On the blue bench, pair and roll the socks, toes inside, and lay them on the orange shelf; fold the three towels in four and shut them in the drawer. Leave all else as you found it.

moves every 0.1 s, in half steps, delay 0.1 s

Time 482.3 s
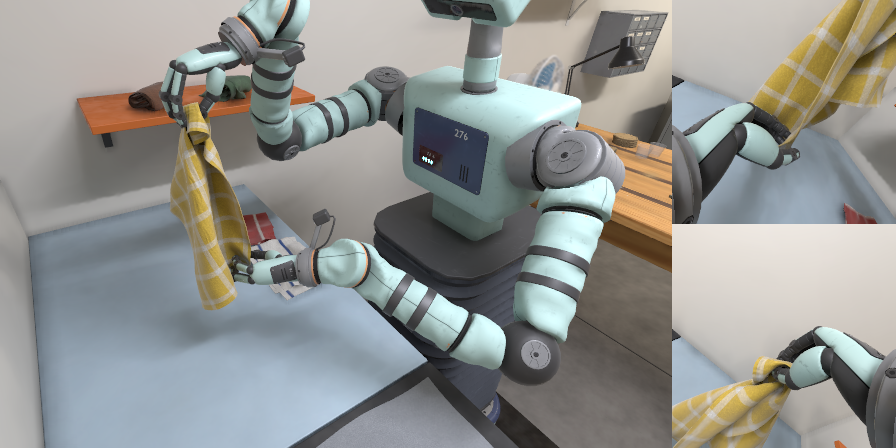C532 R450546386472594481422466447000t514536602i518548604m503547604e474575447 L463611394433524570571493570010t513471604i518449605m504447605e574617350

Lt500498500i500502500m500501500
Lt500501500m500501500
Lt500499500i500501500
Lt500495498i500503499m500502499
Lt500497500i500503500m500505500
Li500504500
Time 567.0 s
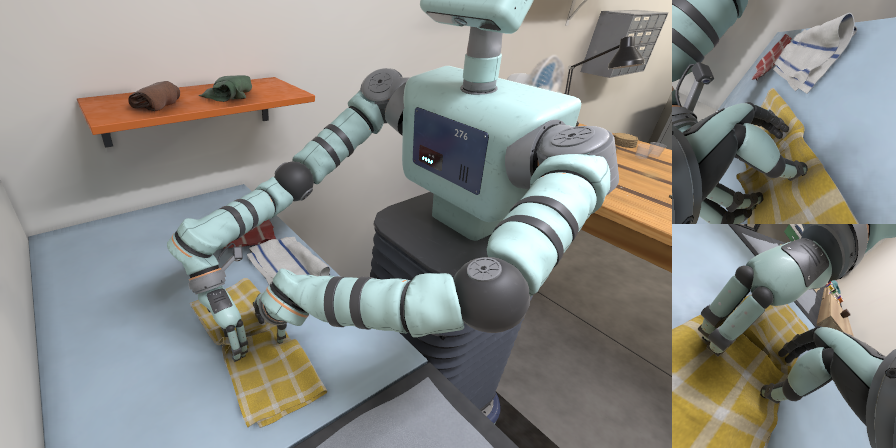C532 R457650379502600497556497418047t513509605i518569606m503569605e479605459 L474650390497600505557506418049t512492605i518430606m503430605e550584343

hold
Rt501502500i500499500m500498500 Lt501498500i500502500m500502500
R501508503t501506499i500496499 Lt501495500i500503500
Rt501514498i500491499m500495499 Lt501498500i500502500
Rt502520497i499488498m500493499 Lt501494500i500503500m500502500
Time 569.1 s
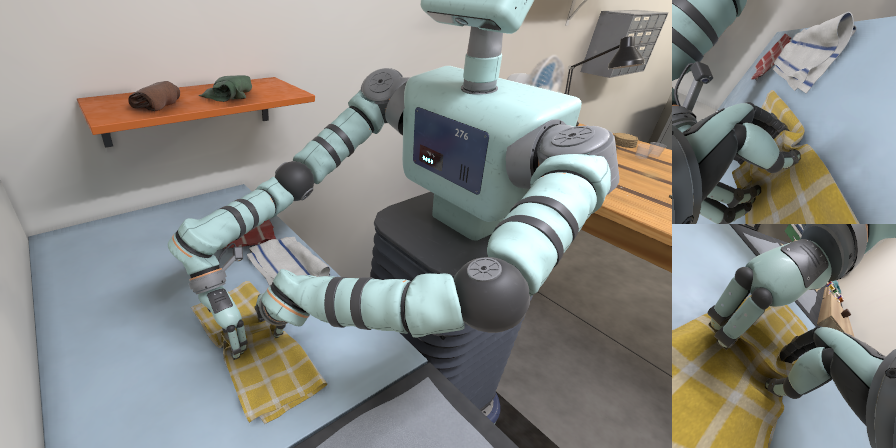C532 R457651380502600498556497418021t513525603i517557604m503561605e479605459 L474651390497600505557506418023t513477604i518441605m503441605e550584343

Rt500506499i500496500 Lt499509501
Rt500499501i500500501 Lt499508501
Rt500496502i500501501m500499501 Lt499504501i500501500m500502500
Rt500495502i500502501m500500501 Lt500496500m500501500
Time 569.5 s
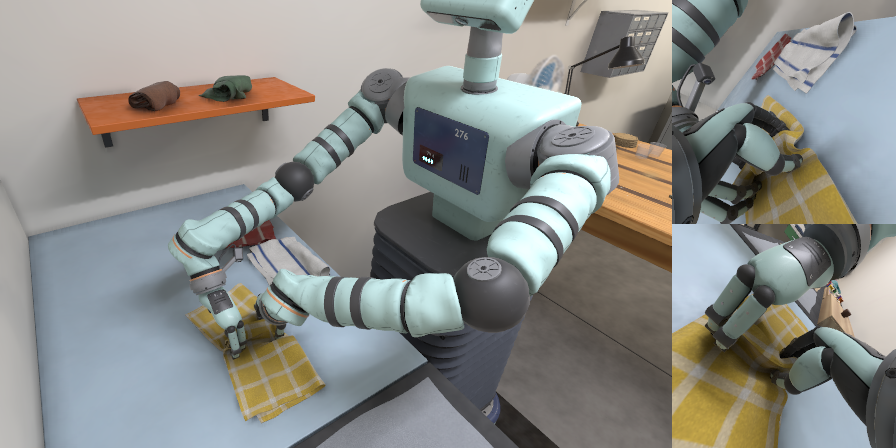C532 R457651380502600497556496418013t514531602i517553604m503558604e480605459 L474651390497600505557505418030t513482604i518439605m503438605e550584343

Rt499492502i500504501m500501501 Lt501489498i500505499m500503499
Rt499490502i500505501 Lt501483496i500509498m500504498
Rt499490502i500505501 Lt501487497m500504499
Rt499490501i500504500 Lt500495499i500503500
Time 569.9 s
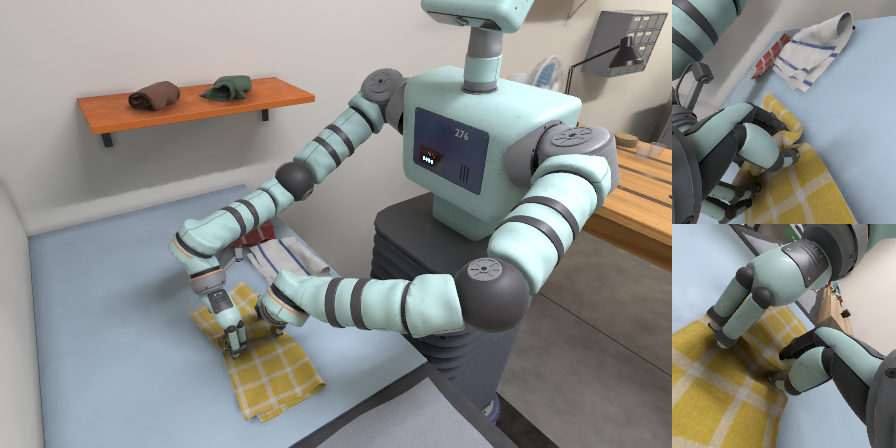C532 R457651379502600497556496418020t513525604i517558606m503559605e480605459 L474651389497600505557505418011t513468602i518446603m503442604e550584343

Rt500490501i500503500m500501501 Lt500502501i500499501m500501501
Rt500490501i500501500 Lt500504502i500498501
Rt500497501i500498500m500499500 Lt500504502
Rt500505499i500496499 Lt500505502i500498501
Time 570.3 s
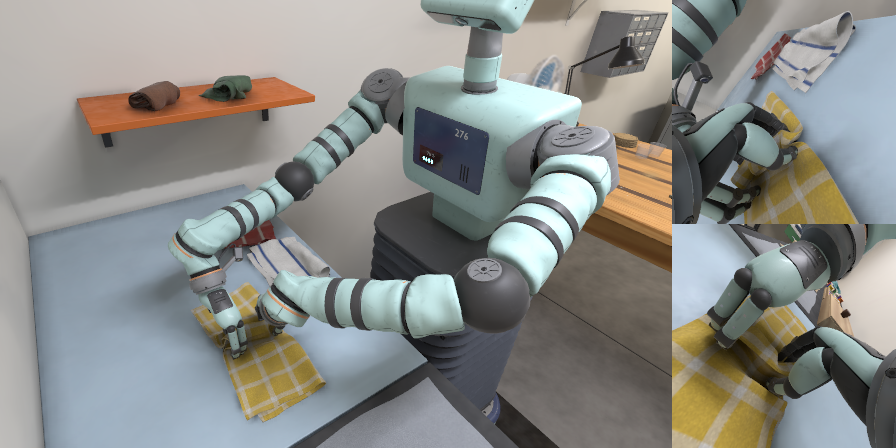C532 R457651379502600497556496418027t512519604i518560606m503559605e480605459 L474651390497600505557506418013t513470603i518445604m503443605e550584343

Rt501512498i500492498m500497499 Lt499507502i500498501m500499501
Rt502518495i500490497m500495498 Lt499509502i500498501
Rt502514496 Lt499509501
Rt501506499i500497500 Lt499509501i500499500
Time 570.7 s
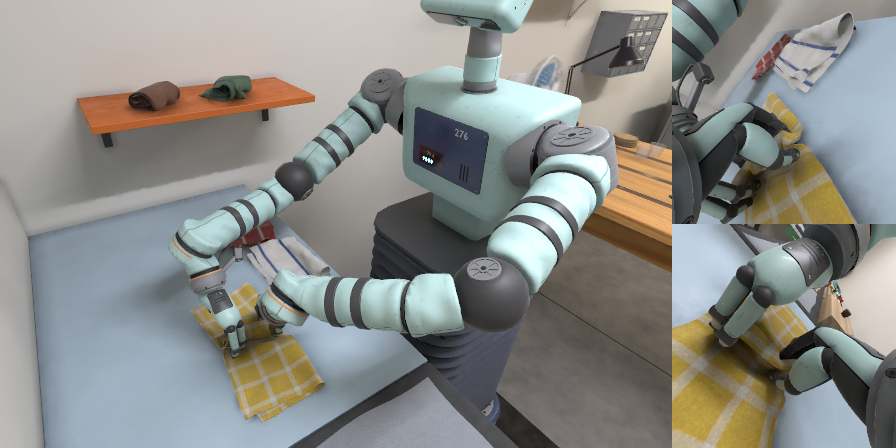C532 R457651380502600497556496418007t514533601i518551603m503555604e480605459 L474651390497600505557506418019t513474604i518443605m503442605e550584343

Rt500499501i500500501m500499501 Lt500508501
Rt499501500i500499500m500498500 Lt500505501i500502500m500502500
Rt499501500m500498501 Lt500499500m500502499
Rt499499500i500499500 Lt501492499i500506499m500503499
Rt499497501i500501501m500500501 Lt501487497i500508498m500504499
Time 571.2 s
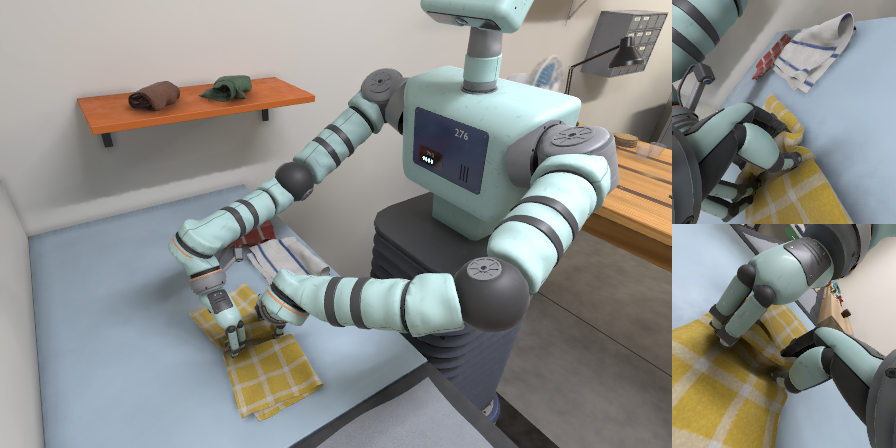C532 R457651380502600497556496418007t514532602i518551604m503554604e480605459 L474651390497600505557505418020t513477604i518444605m503444605e550584343

Rt500501500i500499500m500498500 Lt502483495i499510497m500505498
Rt500504500i500497500 Lt501486495i499509497m500505498
Lt501492497i500505498m500504499
Rt500505499i500497499m500498500 Lt501494498i500505499
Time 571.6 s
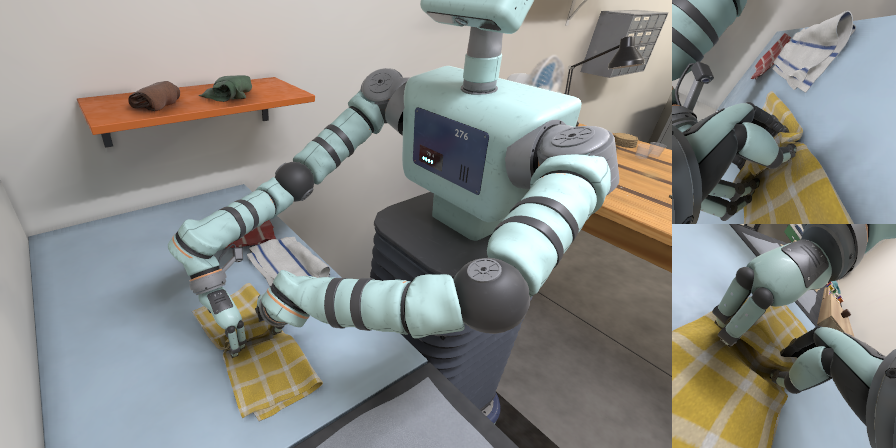C532 R457651380502600497556496418007t514532603i518550604m503553604e480605459 L474651390497600505557506418002t513465601i517451603m503449603e550584343

Rt500510497i499493498m501495499 Lt501492497i500506498
Rt500511496i499492497 Lt501491497i500507498m500504499
Rt501512495i500491497m500495498 Li500508497
Rt501512495i500491497m500495499
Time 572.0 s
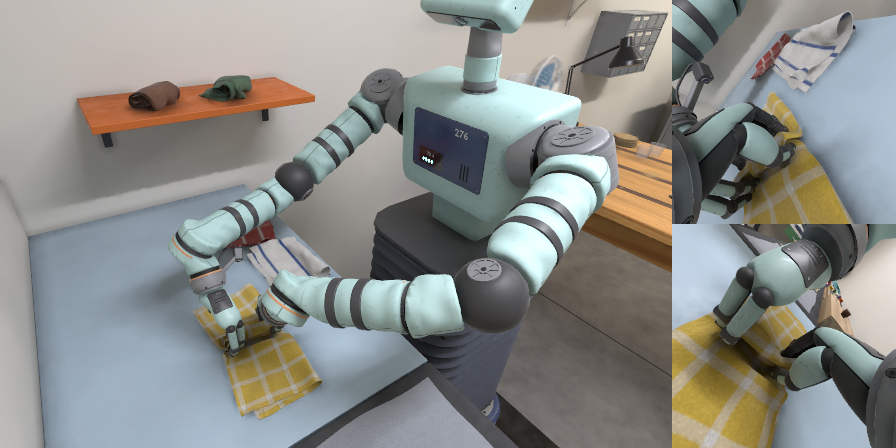C532 R457651380502600497556496418002t514534603i518548604m503550604e480605459 L474651390497600505557506418001t514464602i518451604m503450604e550584343

Lt501490496i499509497m501504499
hold
Rt500513495i499491497m500495499
Rm500495498 Lt501489496m500504499
Ri499490496 Li500509497
Rt501514494
Li500510496m500505498
Lt501488495
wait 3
R502498501 L502496501
R502490501 L502488501
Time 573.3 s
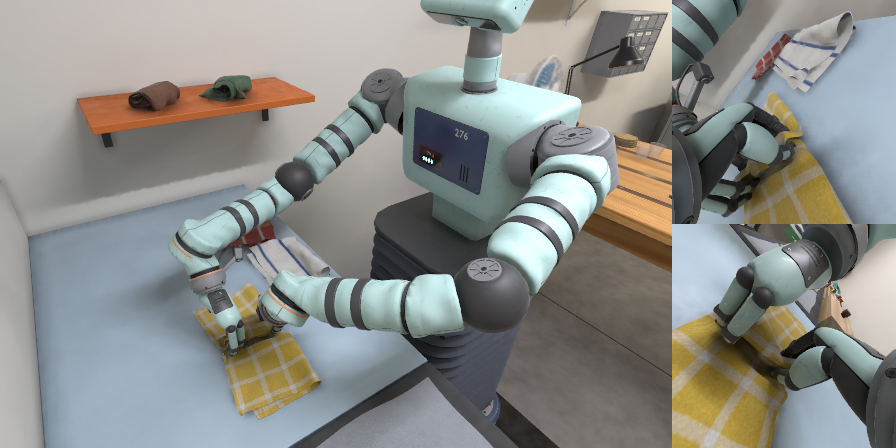C532 R457651380502600497557496418002t514534603i517548604m503549604e479605459 L474651390497600505557506418001t514464602i518451604m504451604e550584343

R499486502 L502484501
R502482501 L502484501e498482496
R503482502 L502486501
R502482501 L502482501
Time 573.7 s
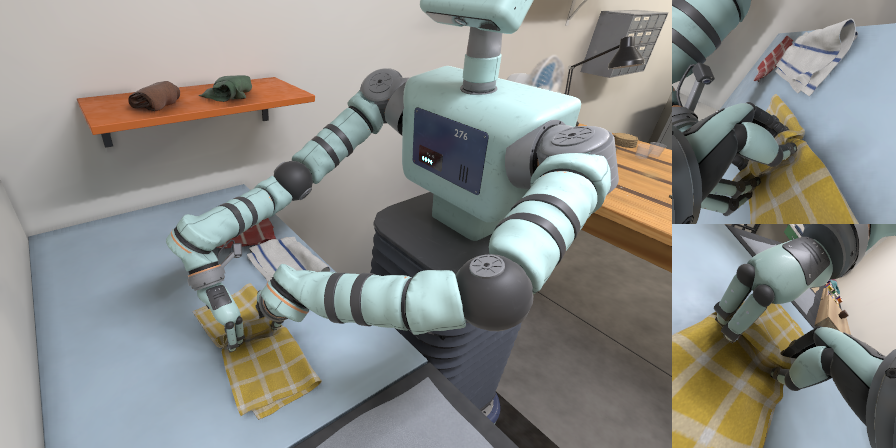C532 R457647380502600497556497418002t514534603i517548604m503548604e479605460 L474647389497600505557506418000t514464602i518451604m504451604e550581342

R503474499 L503474502
R506464499 L504464501498500499500
R507458500 L504458501
R506456502502500501500 L506458502
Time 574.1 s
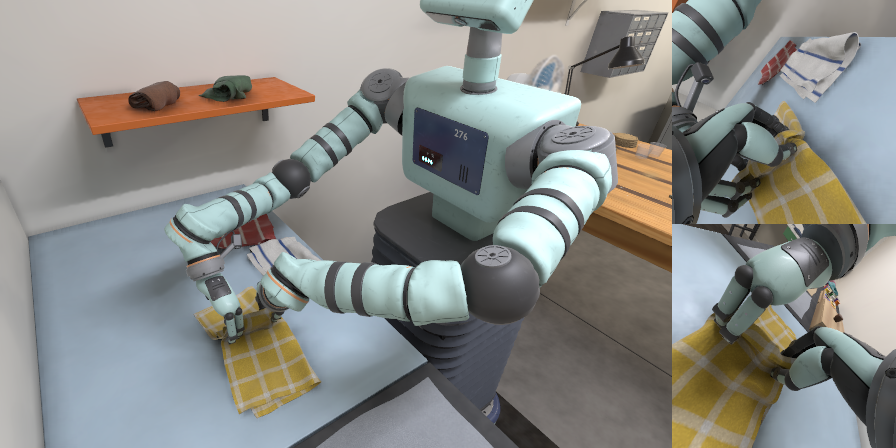C532 R457641379502600497556497417002t514534603i517548604m503548604e477603461 L474640389497600504557505418000t514464602i518451604m504451604e551575340

R506458499 L507458500498500499500
R506458499 L506458502
R506458499 L504458501498500499500
R506458499502500501500 L504458501e501464496
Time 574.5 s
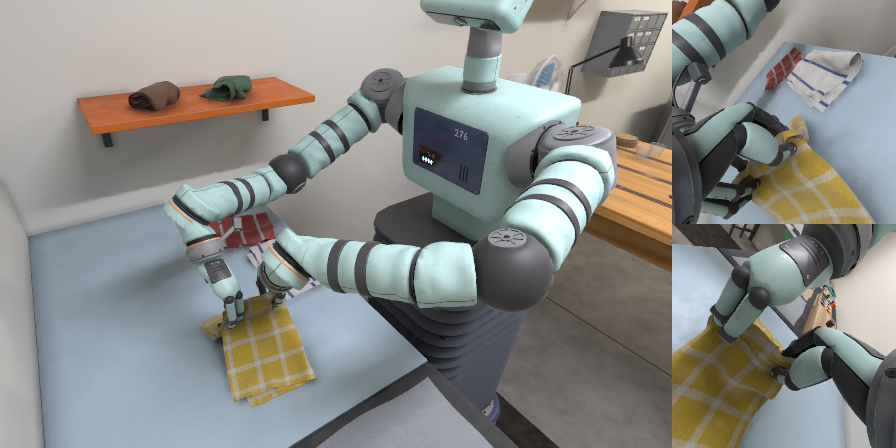C532 R458631379502600498556498417002t514534603i517548604m503548604e475600461 L475631389498600503557504418000t514464602i518451604m504451604e551569338

R507458500 L506458502498500499500
R507460500 L507458500
R506458499 L506458502
R506458499 L506458502499500497500
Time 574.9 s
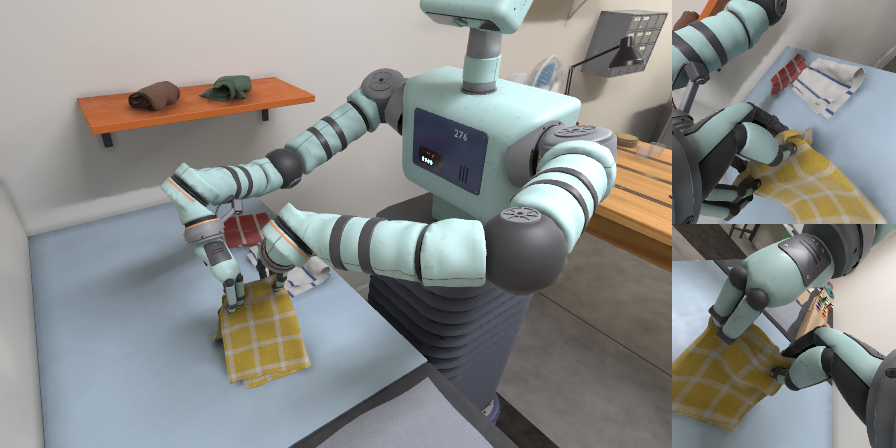C532 R459621379501600499556499417002t514534603i517548604m503548604e473596460 L476621389499600502557503418000t514464602i518451604m504452604e552561337

R506458499502498501500 L506458502
R504458501 L506460502498502499500
R507458500 L506460499
R507462500 L504460501498500499500
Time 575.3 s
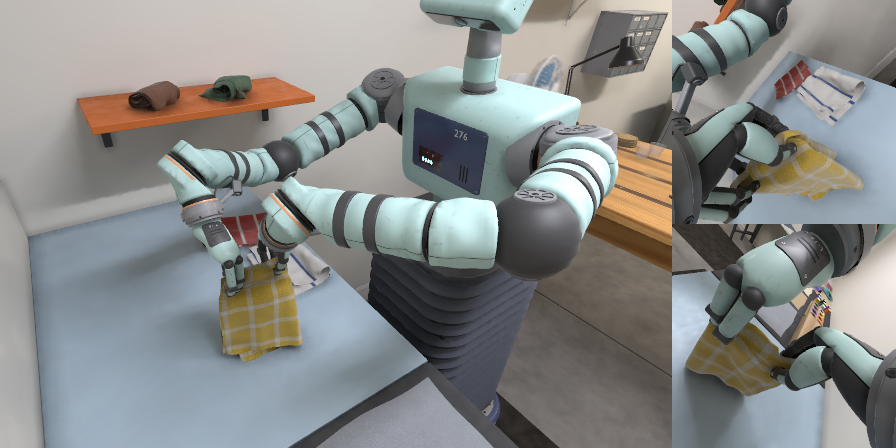C532 R460611378501600500557499418002t514534603i517548604m503548604e471591459 L477611389500600501556501417000t514464602i518451604m504452604e553556337

R504476501 L503476502
L503494502
hold
hold
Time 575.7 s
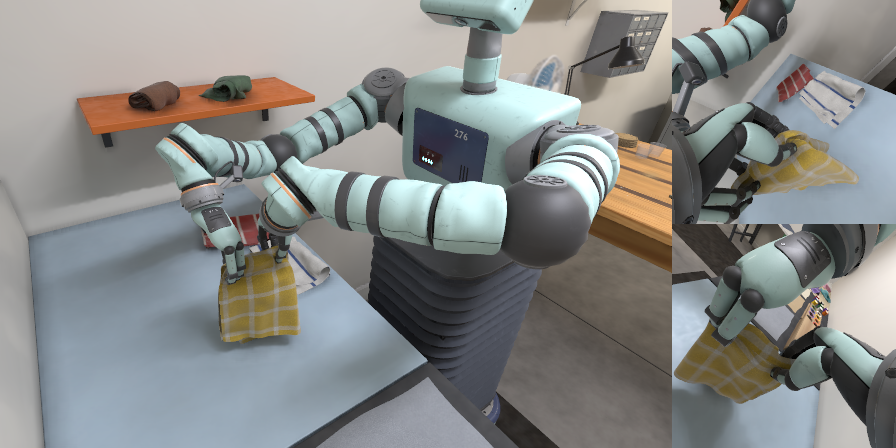C532 R461607378501600500557499418002t514534603i517548604m503548604e470589459 L478607389500600500557500418000t514464602i518451604m504452604e554554337

hold
hold
hold
hold
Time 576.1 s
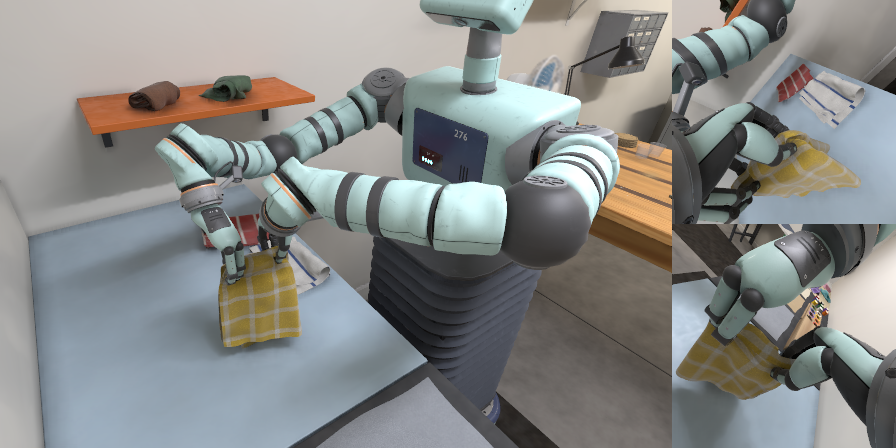C532 R461607378501600500557499418002t514534603i517548604m503548604e470589458 L478607389500600501557500418000t514464602i518451604m504452604e554554337

hold
hold
hold
hold
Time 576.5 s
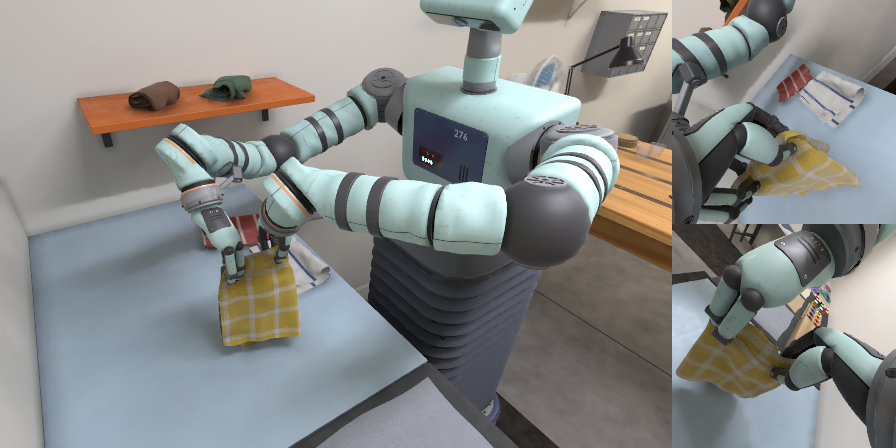C532 R461607378501600500557499418002t514534603i517548604m503548604e470589458 L478607389500600501557500418000t514464602i518451604m504452604e554554337

hold
hold
hold
hold
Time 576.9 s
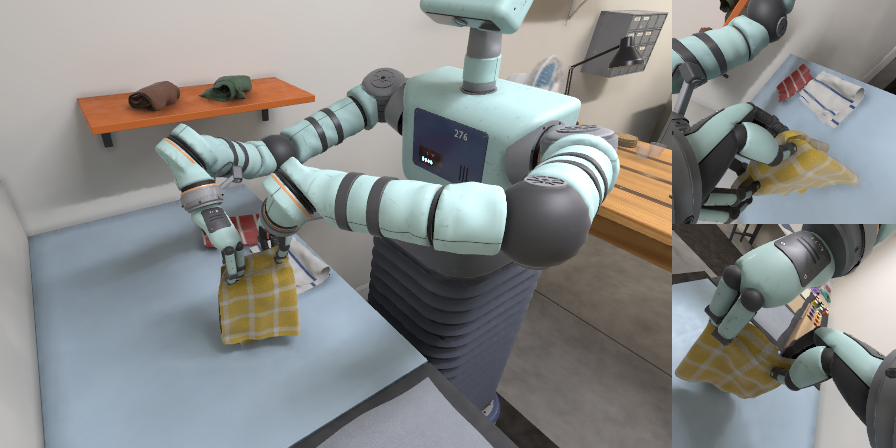C532 R461607378501600500557499418002t514534603i517548604m503548604e470589458 L478607389500600501557500418000t514464602i518451604m504452604e554554337

hold
hold
hold
hold
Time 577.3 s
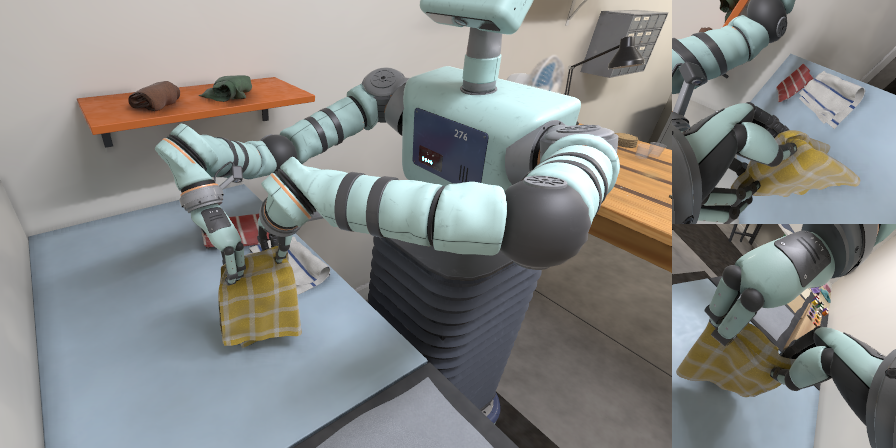C532 R461607378501600500557499418002t514534603i517548604m503548604e470589458 L478607389500600501557500418000t514464602i518451604m504452604e554554337

hold
R503500499 L504500498
R513500485495500497500 L513500485493500495500
R525498467488500492500e520510478 L524498468487500491500e512474496
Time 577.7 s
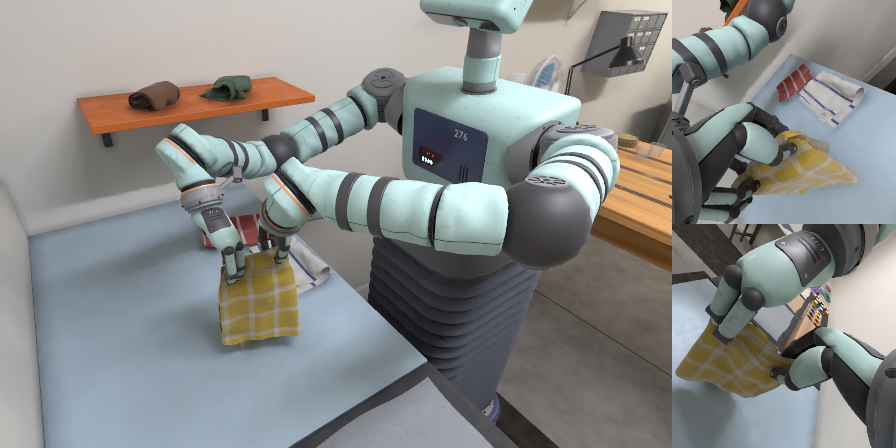C532 R463607375503600497557496418002t514534603i517548604m503548604e471589458 L480607386503600497557496418000t514464602i518451604m504452604e554553337

R530498460485502490500 L529498462485500490500e515468496
R530500460485502490500 L529496462485500490500e512476496
R529500462484500491500 L529496462485500490500e516480494
R530498463484500491500e513502485 L529498462485500490500
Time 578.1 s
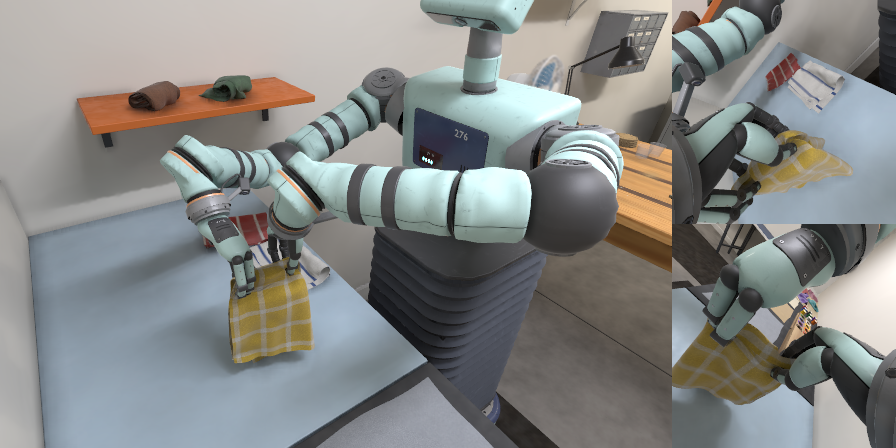C532 R468606367510599487556484419002t514534603i517549604m503548604e476592452 L485606378509599487556485419000t514465602i518451604m504452604e558547335

R530498463485500490500e509496487 L529498462484500489500
R529498462484500489500e512500482 L529498462484500489500
R529500462484500489500 L529498462485500490500
R530500460484500491500 L529498462485500490500
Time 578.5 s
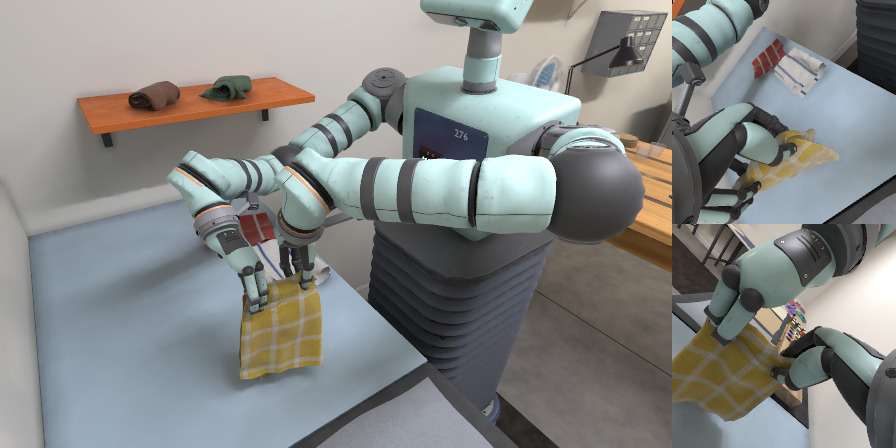C532 R475606357518595476554470421002t514534603i517549605m503548604e479592449 L492605369517596476554471421000t514465602i518451604m504452604e562543334

R530498460484500491500 L529498462485500490500
R528498463485500490500 L527498468485500490500
R518500481 L518498481490500493500
R507500497
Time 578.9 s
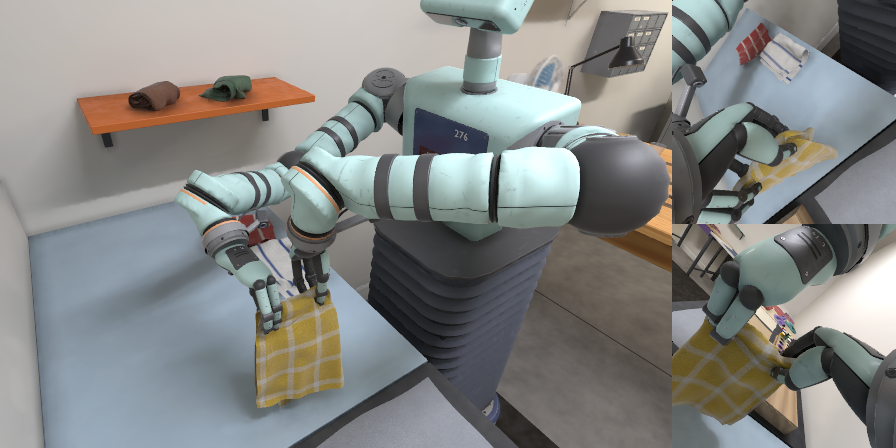C532 R481605349524592467552460425002t514535603i517549605m503548604e483593444 L497604361523592467552460424000t514465602i518451604m504452604e564541333

hold
hold
hold
hold
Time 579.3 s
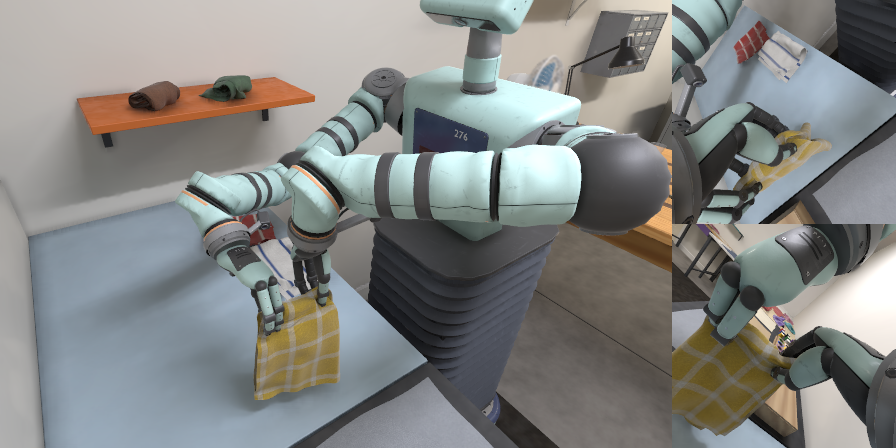C532 R481605349523592467552460425002t514535603i517549605m503548604e483593445 L497604361523592467552460425000t514465602i518451604m504452604e564541334

hold
hold
hold
hold
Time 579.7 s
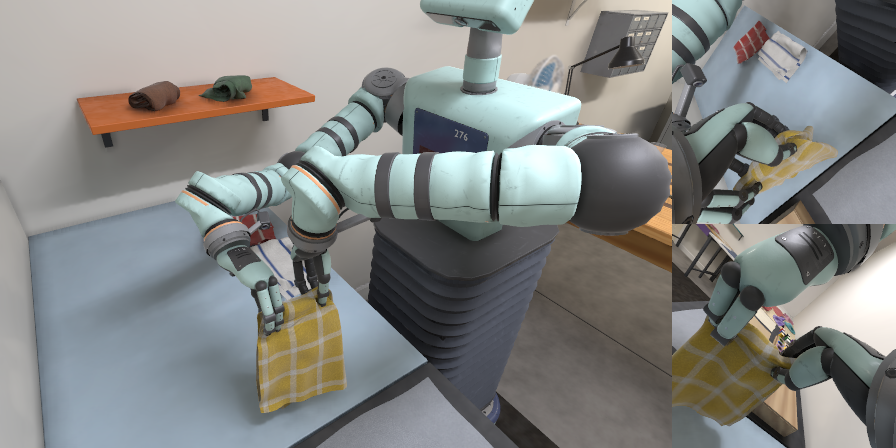C532 R481605349523592467552460425002t514535603i517549605m503548604e483593445 L497604361523592467552460425000t514465602i518451604m504452604e564541334

B493500500
B480500500
R507496507 B465500500
B454500499
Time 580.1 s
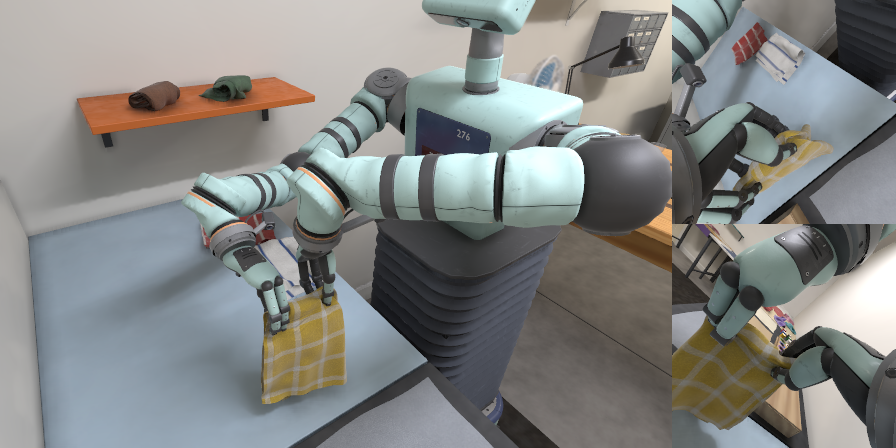C532 R486606353524592468552460425002t514535603i517549605m503548604e490593450 L503605365524592467552460424000t514465602i518451604m504452604e571540338

B448500499
B450500500
B458500500
B471500500
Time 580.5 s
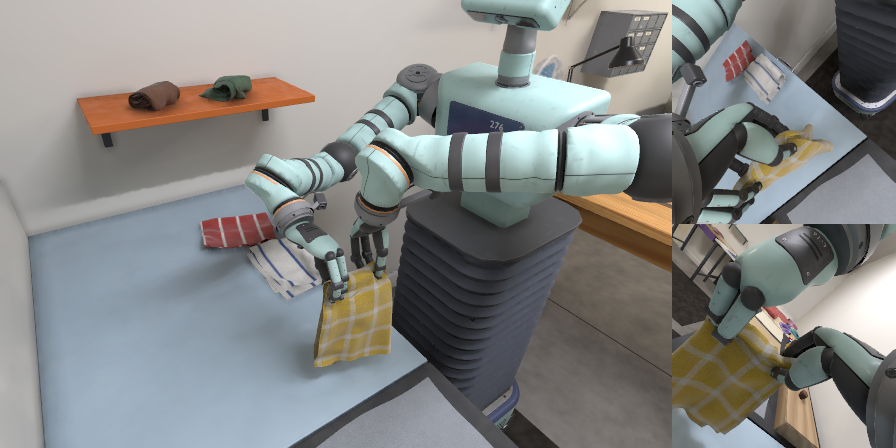C532 R506604367523592467552460425002t514535603i517549605m503548604e508593462 L523604379523592467552460425000t514465602i518451604m504452604e589541351

B486501500
hold
hold
hold
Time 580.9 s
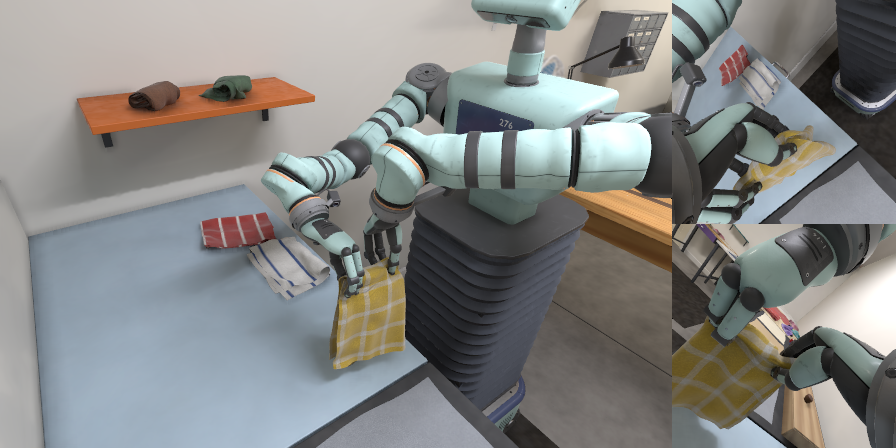C532 R508606368523592467552460425002t514535603i517549605m503548604e511593463 L524605379523592467552460424000t514465602i518451604m504452604e591541352

hold
L505498506
hold
hold
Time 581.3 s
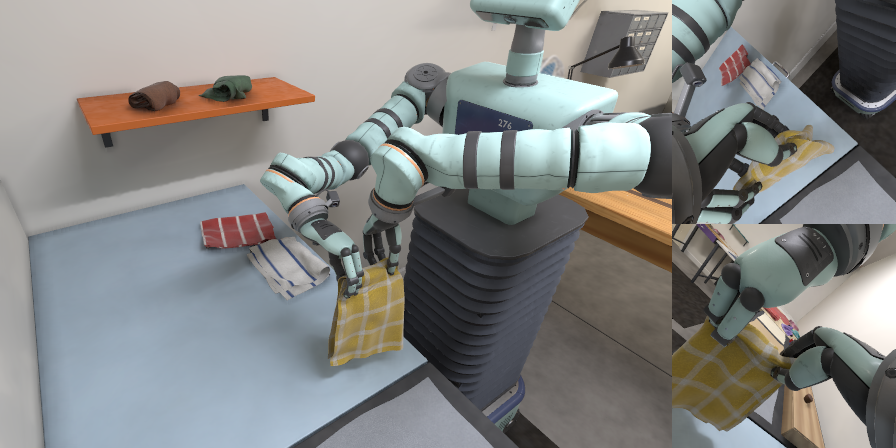C532 R508605368523592467552460425002t514535603i517549605m503548604e511593463 L525604380523592467552460425000t514465602i518451604m504452604e592541352

hold
hold
hold
hold
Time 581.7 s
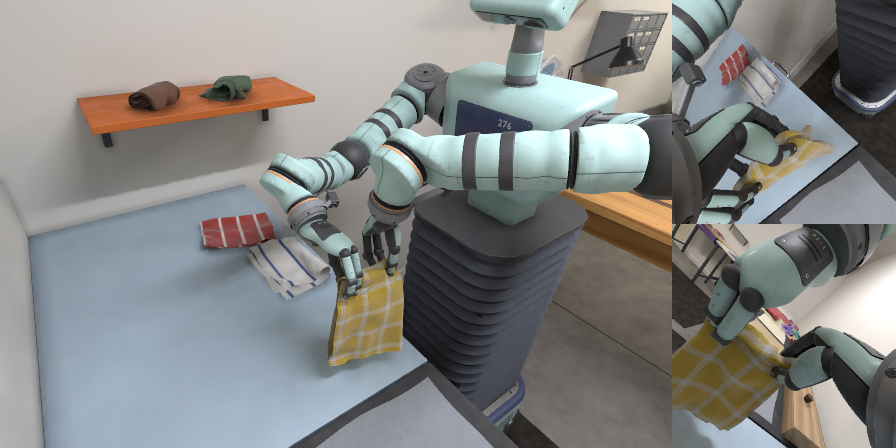C532 R508605368523592467552460425002t514535603i517549605m503548604e511593463 L525605380523592467552460424000t514465602i518451604m504452604e592541352

hold
hold
hold
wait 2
R504512498498500499500 L504514498498500499500
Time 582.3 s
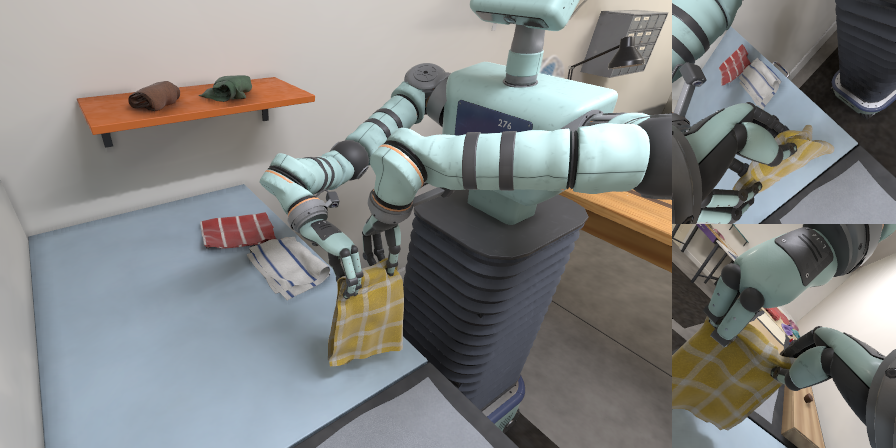C532 R508605368523592467552460425002t514535603i517549605m503548604e511593463 L525604380523592467552460424000t514465602i518451604m504452604e592541352

R506524495 L506526495
R509528494496500499500 L507530493497500498500
R509528494 L509528494496500499500
R506526495497500498500 L509528494496500499500
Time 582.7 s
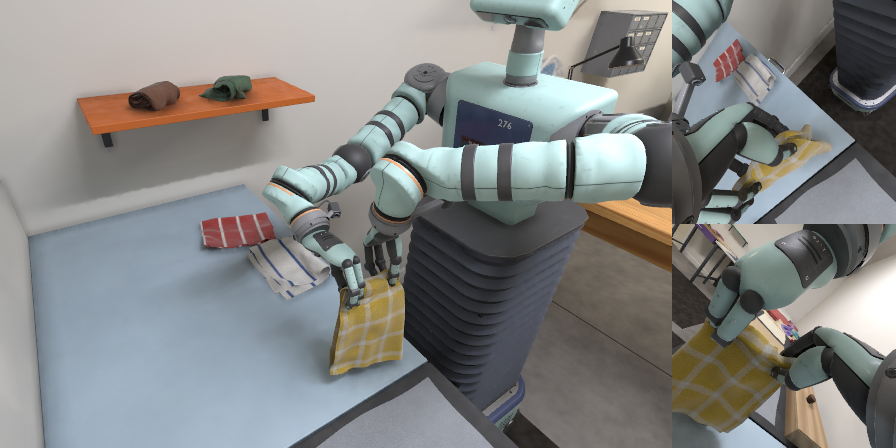C532 R509611366524591465552458426002t514535603i517549605m503548604e513595463 L526610378524591465551458425000t514465602i518451604m504452604e592543351

R505524496 L506528495
R500518507497500501500 L497520508498500499500
R492510519 L489510519498500499500
R485506526498500499500 L486506524
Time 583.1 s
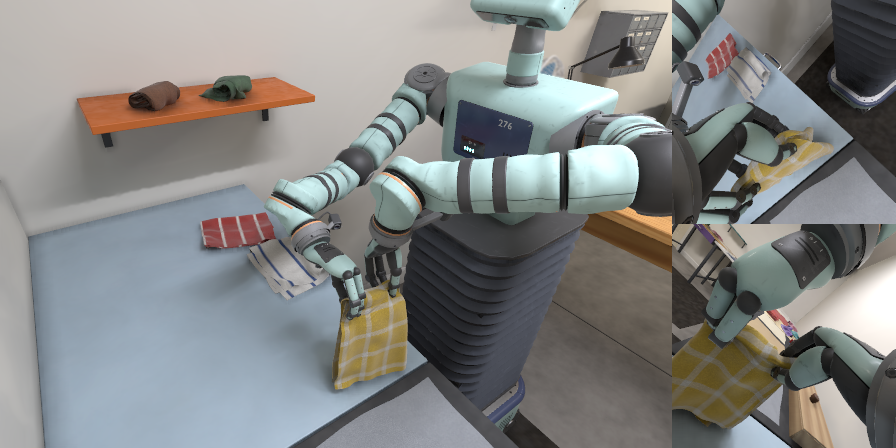C532 R508615368525590464551456426002t514535603i517549605m503548604e513598464 L525615379525590464551456426000t514465602i518451604m504452604e589545352

R485506526 L486506527498500499500
R486506524498500499500 L486506524
R486506524 L487506523498500499500
R486506524498500499500 L486506524
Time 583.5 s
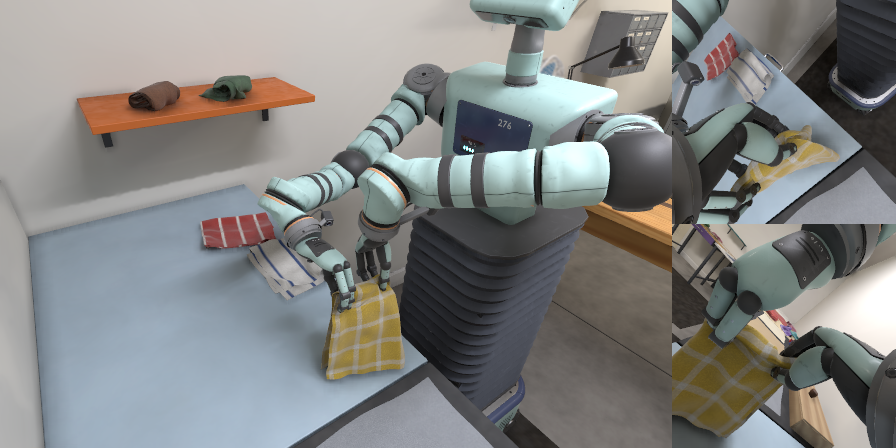C532 R505616372525589463551455427002t514535603i517549605m503548604e511601468 L522616384526589463550455427000t514465602i518451604m504452604e584546355

R486506524 L486506524497500501500
R486506524498500499500 L486506524
R486508524498500499500 L486508524498500499500
R484512528498500499500 L484512528
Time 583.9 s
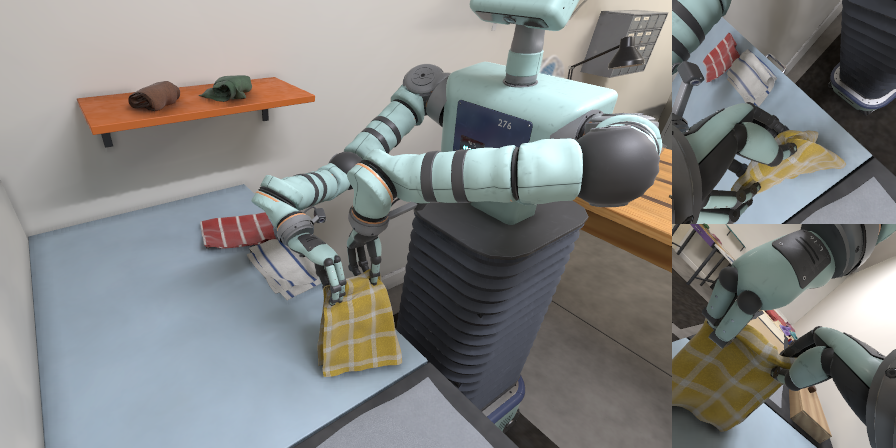C532 R501617378526588461550453427002t514535603i517549605m503548604e510604472 L518617390527588461550453427000t514465602i518451604m504452604e579547358

R481518531 L481518531
R480522532 L480522532
R480522532e487508525 L481522531e471508524
R481522531e482504529 L481522531
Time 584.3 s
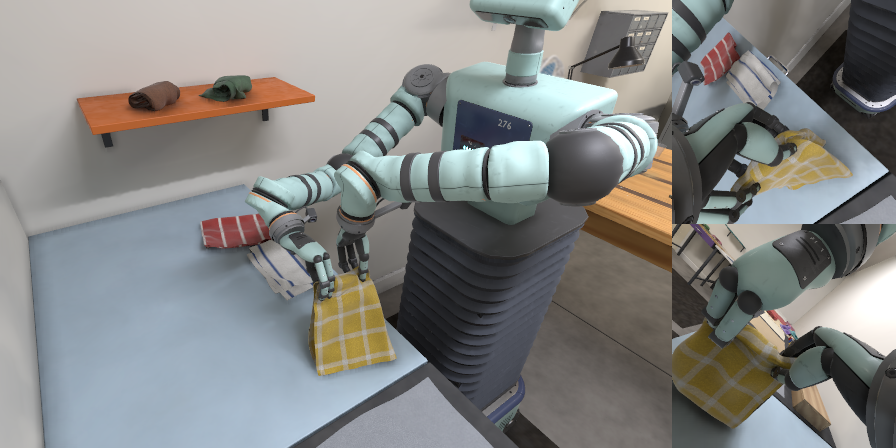C532 R497621384526588461550453427002t514535603i517549605m503548604e508607478 L514621396527588461550453427000t514465602i518451604m504452604e573549363

R482520529e486502524 L481520531
R489512519 L491512520
L498504506
R502502501
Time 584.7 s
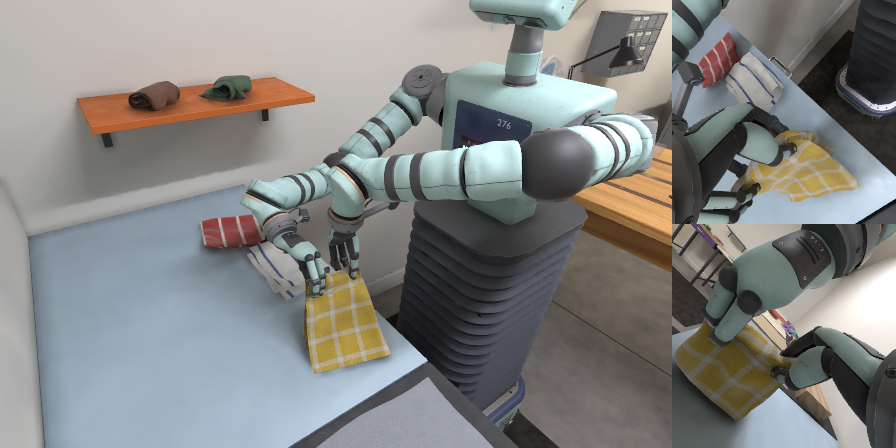C532 R494624388527588461550453428002t514535603i517549605m503548604e506607481 L511624400527588461550453427000t514465602i518451604m504452604e570551366

hold
hold
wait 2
R494510513 L493512514
R485522526 L485522526
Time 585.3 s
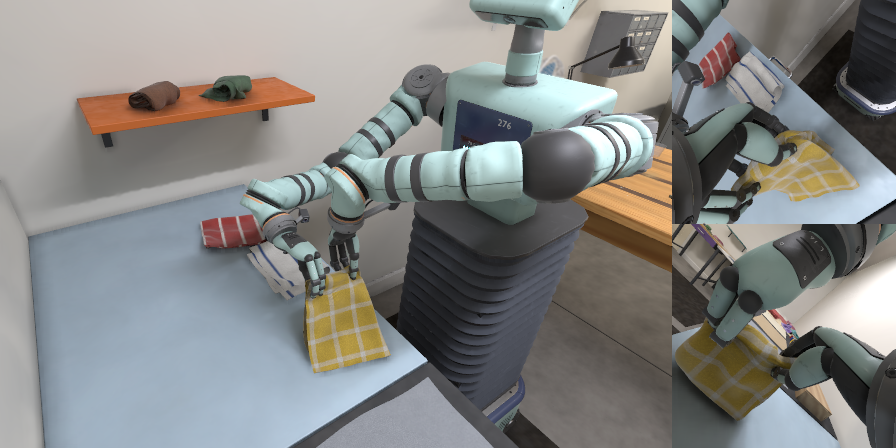C532 R494624388526588461550453427002t514535603i517549605m503548604e506608482 L511624400527588461550453427000t514465602i518451604m504452604e569552367

R480526532 L481524531
R480526532 L482526534
R481524531 L482526534
R483524532 L481524531
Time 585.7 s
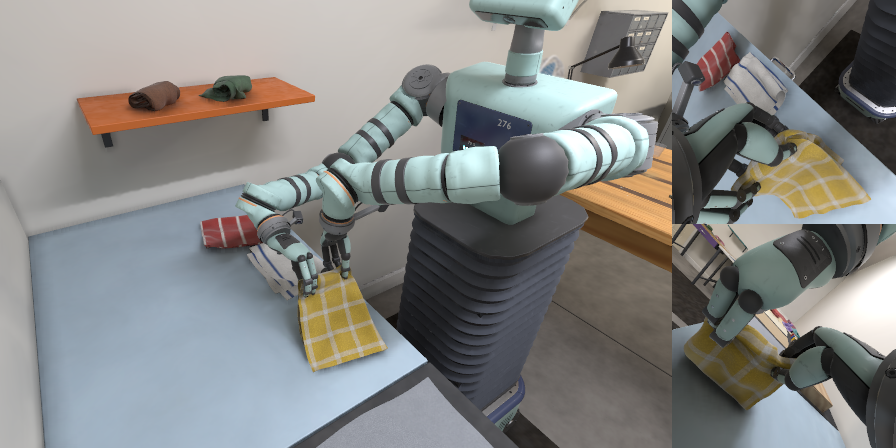C532 R489630395526588461550453427002t514535603i517549605m503548604e506610487 L506630407527588461550453427000t514465602i518451604m504452604e563556373

R481524531 L482524529
R482524529 L482526529
R485526526503500502500 L485526526502500504500
R488528521505500503500 L488526521504500505500
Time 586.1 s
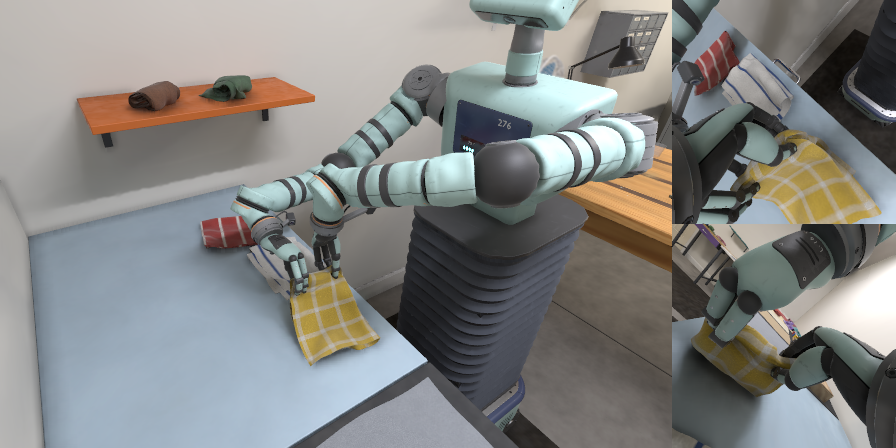C532 R485635402526588461550453427002t514535603i517549605m503548604e505612490 L502635413527588462550453427000t514465602i518451604m504452604e559561379

R490528518505500503500 L489528519505500503500
R489528519505500503500 L489528519505500503500
R488528521505500503500 L489528519504500505500
R490524518505500503500 L490526518504500505500
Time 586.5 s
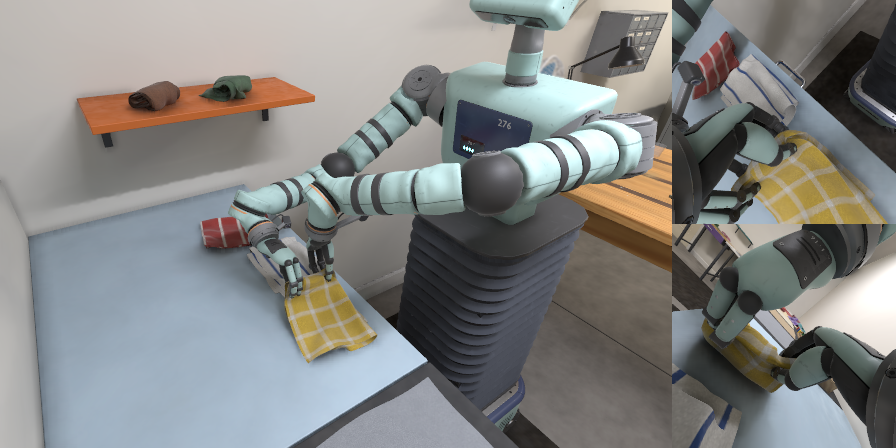C532 R482641406524590465551457426002t514535603i517549605m503548604e505612492 L499641418525590465551457426000t514465602i518451604m504452604e558567383

R495516511 L495516511
L501506503502500501500
hold
hold
